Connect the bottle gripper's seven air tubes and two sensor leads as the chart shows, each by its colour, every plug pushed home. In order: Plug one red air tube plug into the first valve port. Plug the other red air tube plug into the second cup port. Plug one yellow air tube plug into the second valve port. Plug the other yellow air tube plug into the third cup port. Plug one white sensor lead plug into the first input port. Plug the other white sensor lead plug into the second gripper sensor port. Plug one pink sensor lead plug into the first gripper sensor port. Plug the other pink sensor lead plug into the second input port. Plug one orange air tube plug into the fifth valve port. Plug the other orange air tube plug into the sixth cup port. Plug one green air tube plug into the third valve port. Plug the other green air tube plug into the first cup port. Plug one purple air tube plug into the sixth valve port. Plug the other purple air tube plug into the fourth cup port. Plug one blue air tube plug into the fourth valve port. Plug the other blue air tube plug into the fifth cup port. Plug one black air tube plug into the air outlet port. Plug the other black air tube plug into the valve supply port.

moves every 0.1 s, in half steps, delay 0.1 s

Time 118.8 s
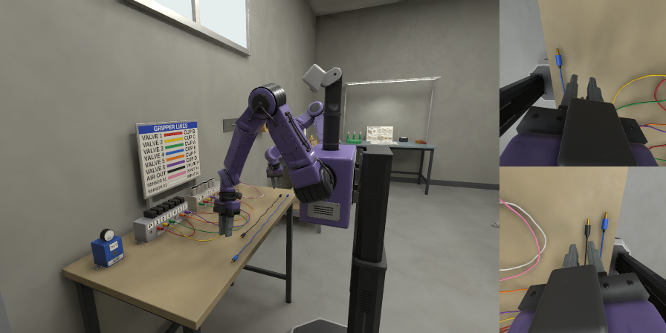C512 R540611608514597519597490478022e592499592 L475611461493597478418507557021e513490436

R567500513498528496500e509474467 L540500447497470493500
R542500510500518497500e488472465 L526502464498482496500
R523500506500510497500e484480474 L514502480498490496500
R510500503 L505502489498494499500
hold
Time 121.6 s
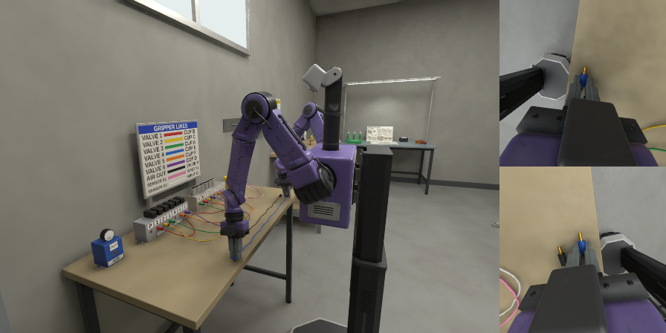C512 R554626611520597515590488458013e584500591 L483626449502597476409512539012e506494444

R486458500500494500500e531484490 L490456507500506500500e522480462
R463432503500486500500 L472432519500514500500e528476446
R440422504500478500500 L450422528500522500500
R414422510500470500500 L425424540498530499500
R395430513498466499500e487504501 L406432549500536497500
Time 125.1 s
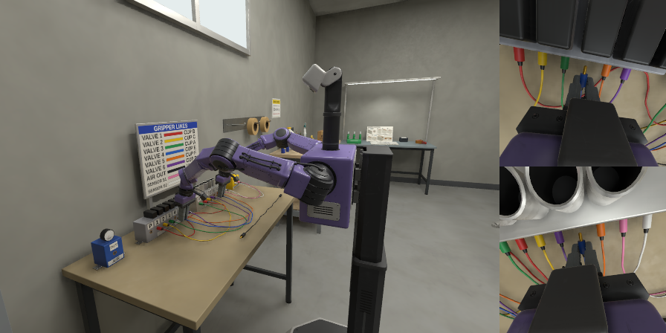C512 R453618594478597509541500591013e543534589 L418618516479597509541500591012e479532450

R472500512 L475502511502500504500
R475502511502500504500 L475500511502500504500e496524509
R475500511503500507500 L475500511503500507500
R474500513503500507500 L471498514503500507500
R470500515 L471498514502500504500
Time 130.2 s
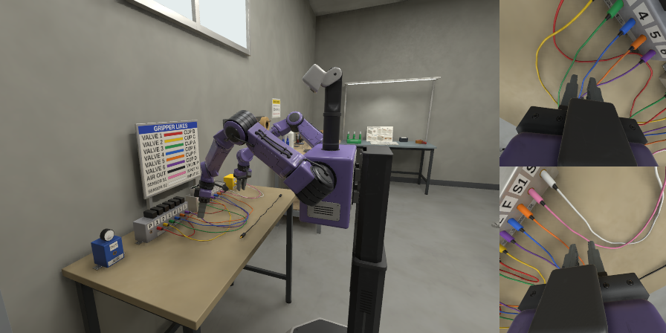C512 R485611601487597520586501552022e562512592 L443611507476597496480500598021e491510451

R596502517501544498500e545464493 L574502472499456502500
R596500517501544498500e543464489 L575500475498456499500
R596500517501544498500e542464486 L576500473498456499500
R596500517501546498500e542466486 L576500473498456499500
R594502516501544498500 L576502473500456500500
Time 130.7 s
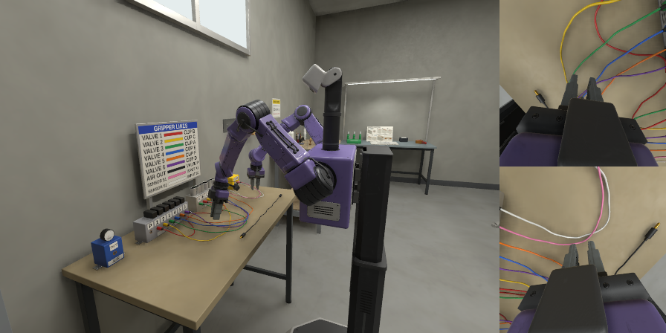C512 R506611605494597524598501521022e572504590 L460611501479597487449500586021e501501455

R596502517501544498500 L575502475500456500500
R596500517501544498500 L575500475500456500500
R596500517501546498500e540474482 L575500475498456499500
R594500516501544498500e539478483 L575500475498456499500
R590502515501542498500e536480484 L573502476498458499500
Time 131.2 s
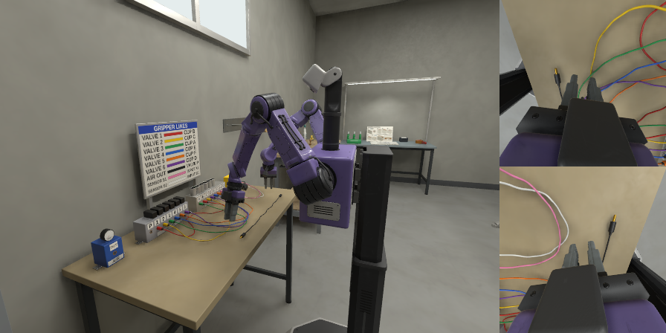C512 R527611609503597525599500487022e581497586 L476611496484597481423500564021e513495459

R583502515501538498500e531482480 L568502477500462500500
R563500511501530498500e523486485 L553502481500470500500
R544500507501520498500 L535500488498480499500
R525498503501512498500 L519500494498488499500
R513500502 L510500497
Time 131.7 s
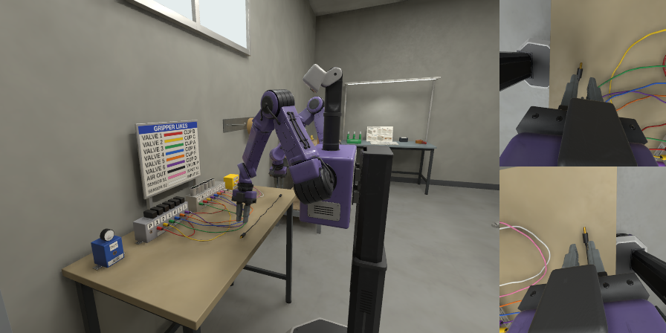C512 R542611611509597524593500464022e588494583 L489611492489597477410500543021e521492460

hold
R502500501500502500500
hold
hold
L500500500
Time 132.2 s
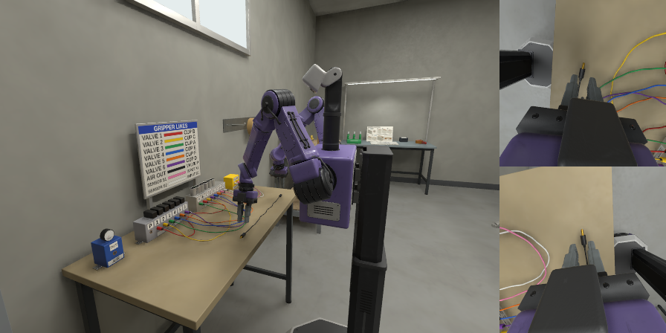C512 R543611611510597524592500462022e589493583 L489611491489597476409500542021e522492460

hold
hold
R498500499
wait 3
R498518499500502500500 L500518500
R500538497500506500500 L501538498500502500500
R500562497498508499500e444522517 L501562498500504500500
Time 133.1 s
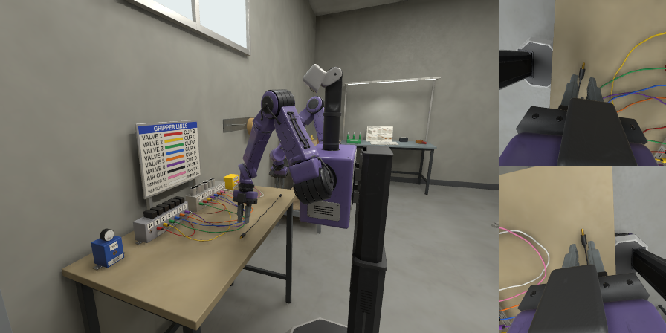C512 R543613611510597524592500461022e588493583 L489613491489597476409500542021e522492461

R500572497498508499500e436530518 L500572500e476536547
R498564499e444528517 L500564503500504500500e475534539
R501546498e460520508 L502546501e478526524
R501524498e479512505 L500524500e487514511
hold
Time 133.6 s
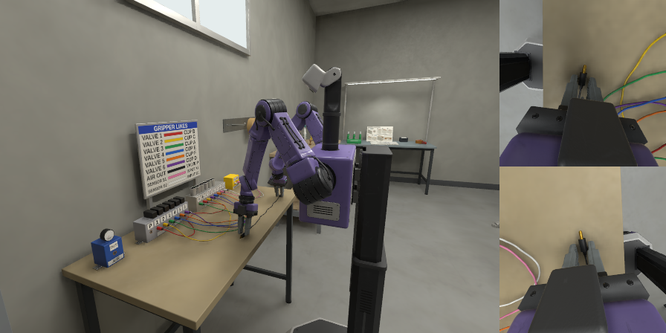C512 R543626611512597523590499457022e575499586 L490626491489597476410501544021e517499469

hold
R500502500500500500497 L500500500500500500497
hold
R500502500500500500500
R500502500500500500481 L500500500500500500482
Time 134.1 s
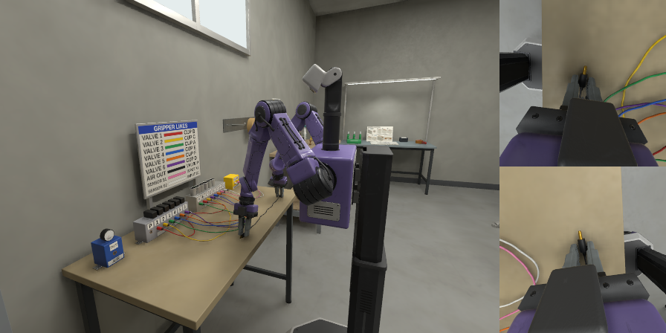C512 R543626611511597523590500457019e574499586 L489626491489597477410500544018e516499470

hold
hold
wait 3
R495480497 L496478502
R489456495 L492454501
R474424484500494500500e552470483 L479424495500508500500
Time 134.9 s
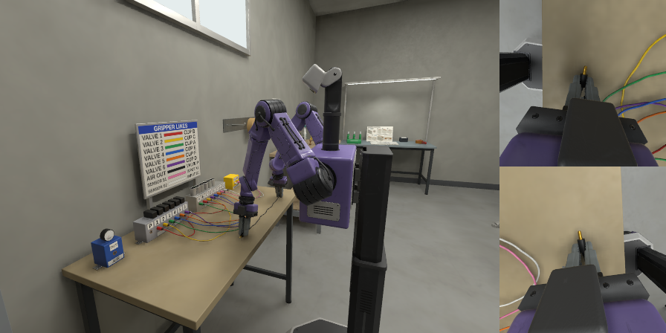C512 R542625611511597523590500457013e575499586 L489625492489597477410500544012e517499469

R465406470500488500500e561466477 L469408485500516500500
R453398452500480500500e558468470 L454400475500528500500
R448400438500474500500e546470466 L447402464500536500500
R443416425500470500500e529476466 L440418460500542500500
R444432413500470500500e510480468 L437434458500546500500
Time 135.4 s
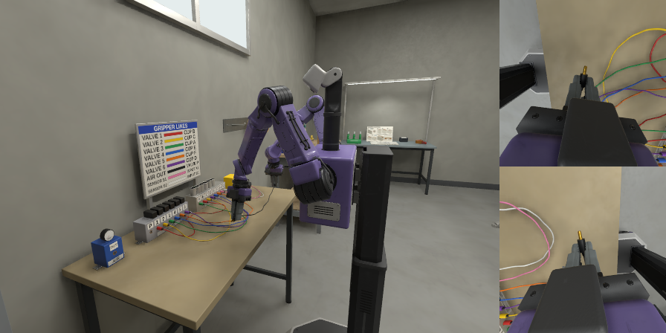C512 R533604602508597525595500469013e586492580 L481604487485597480420500560012e519490452

R448452404498470499500e495486469 L434454458497546500500
R450464398498472499500e485488470 L433466460497546500500
R451474396498472499500e476492471 L433474460499546502500
R451478394500472500500e470494469 L433476462500546500500
R452478392498472499500e469494468 L433476460500546500500
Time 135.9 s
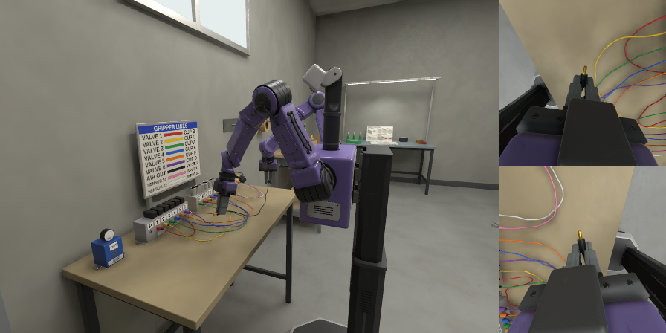C512 R522595581503596526600500491013e586488572 L466595478479597486446500584012e515488433

R451478389497472500500e467496467 L435478461500546500500
R450478391497472500500e464496467 L436478459499546502500
R452480395499472502500e464498467 L437478460499546502500
R458480407500476500500e466500471 L444480465499540502500
R466484424500480500500 L455484473500532500500
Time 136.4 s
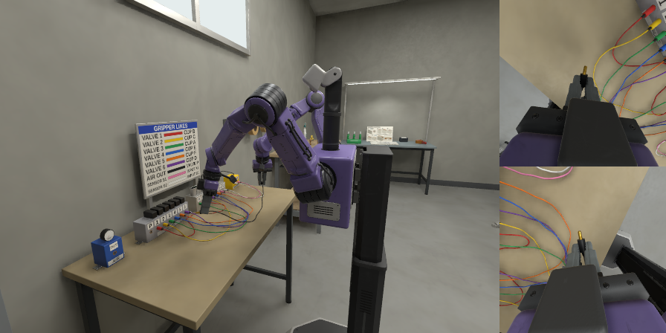C512 R511590557497596526599500512013e578487565 L452590469475597494479500598012e509494416

R479490453 L473492483500520500500
R491496479497494500500 L487496494
hold
hold
hold
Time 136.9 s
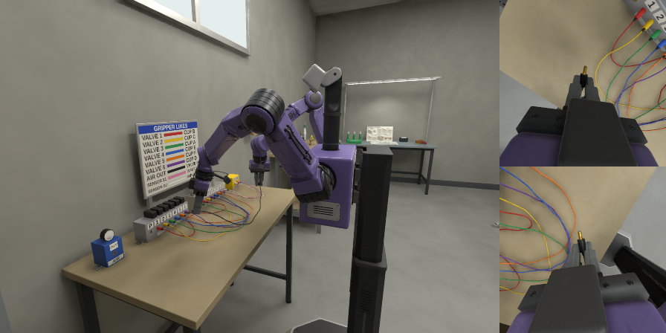C512 R508588549495597525598500519013e575487561 L447588466475597497490500600012e507498408

hold
R498500499
hold
B505500506
B516500520
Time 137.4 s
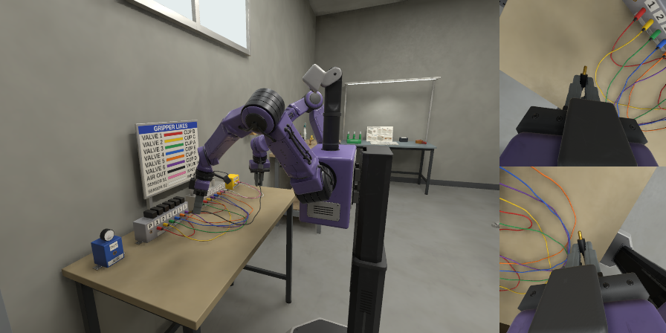C512 R508588549495597525598500519013e575487561 L447588466475597497490500600012e507497409

B531501539
R490504500 L491504499 B543502554
B550503561
B550503560
B543502551
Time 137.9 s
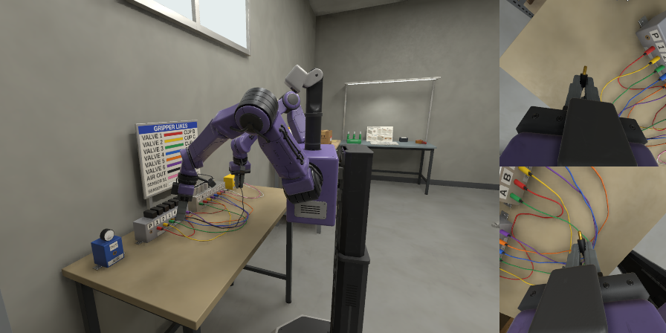C512 R479588542491597524594500535013e548487564 L433588450476597493474500596012e503497403

R507496497 B530501536
B514500518
hold
R510496503 L508496503
hold
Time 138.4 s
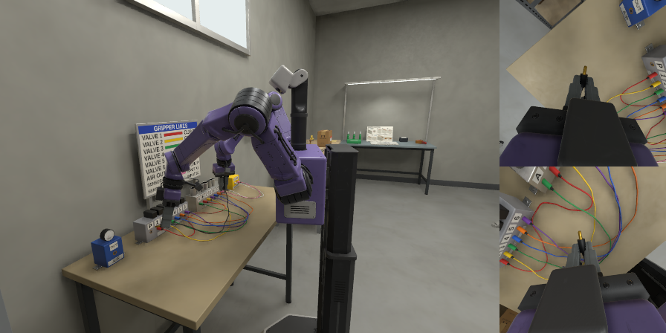C512 R465588535489597523590500543013e526487564 L427588440476597491465500594012e500497399

hold
hold
hold
hold
R502500501
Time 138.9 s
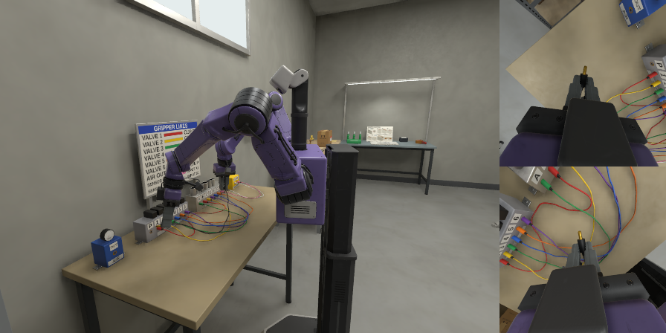C512 R465588536489597523590500543013e527487564 L427588440476597491465500594012e500497400

hold
hold
hold
hold
hold
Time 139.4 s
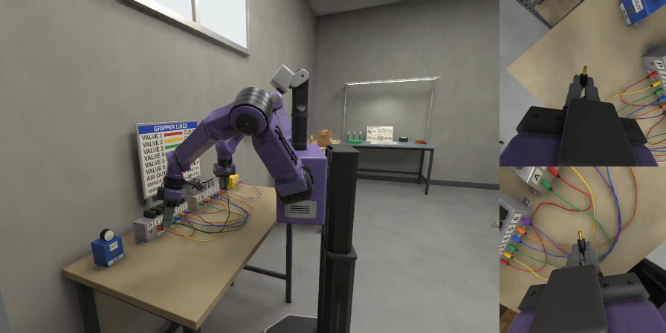C512 R465588536489597523590500543013e526487564 L427588440476597491465500594012e500497399

R500500497 L500500500
R487500484500496500500 L491500499500504500500
R472500463499490502500 L481500499502508501500
R452502436499484502500 L467502498502514501500
R434502414498478503500e443524457 L456502496504518501500
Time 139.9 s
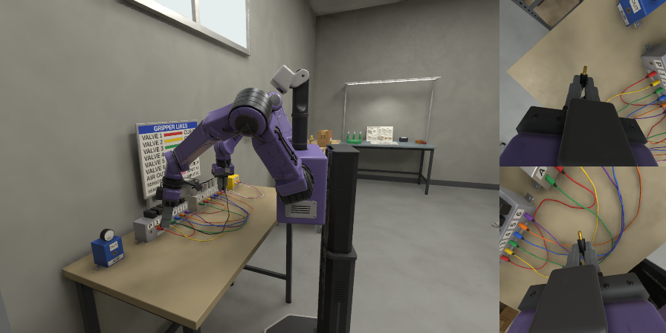C512 R463588533489597523589500545013e525488563 L426588440476597491467500594012e499498399

R424504399497476505500e433532452 L451504497504520501500
R421502394497474505500e434538451 L448502497506522502500
R421502394497472505500e437542448 L448502497505522503500
R421502394497472505500e439546444 L448502497503522502500
R421504394495472507500e442552444 L448502497504522501500
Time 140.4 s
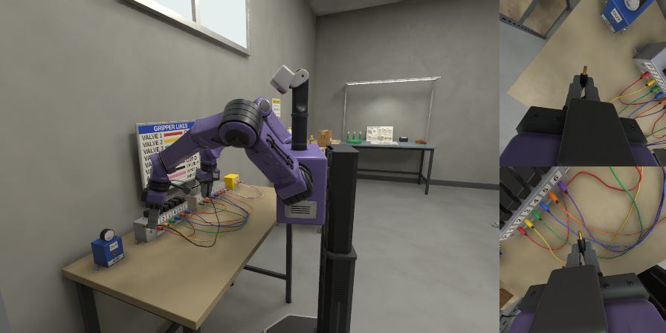C512 R446589510482597519578502562013e511495552 L414589440474597499483496599012e493504396

R418508395495472507500e443558445 L448508497504524501500
R415524402491472509500e443566452 L447522499504528501500
R412540413486470512500 L447538499502530501500
R413566433481470516500 L448562500499534502500
R414584451476472520500 L452578502496536502500
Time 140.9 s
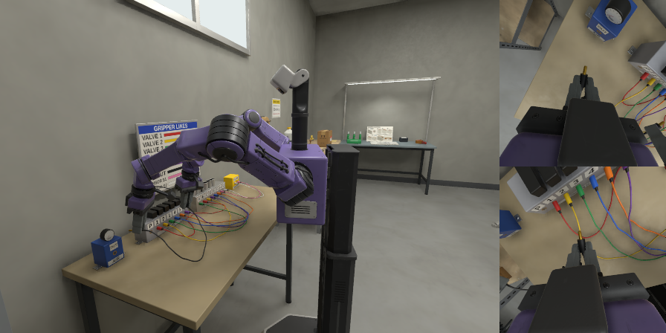C512 R427594488474596508563510577013e498508540 L402594439475597507504494600012e485512394

R418594466475472521500 L452590505495538504500
R423594474472474522500e452576522 L453592508495538504500e450564516
R428584481472474519500e456576530 L455588512495538504500e453566518
R436570486473478517500e461576534 L456576517495536504500e457562523
R446546496481484513500e473560525 L462552519497526505500
